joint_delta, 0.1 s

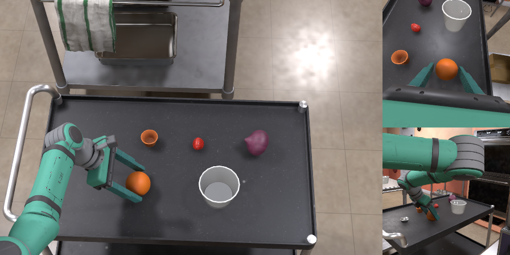R joints 114 90 -112 129 38 -76 -81, 329 -497 883, 19 -56 -80, -95 -32 0, 80. Camera -329 -906 2449, 48 18 -86, 36 -93 0

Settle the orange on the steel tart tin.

R500498497494497506497497
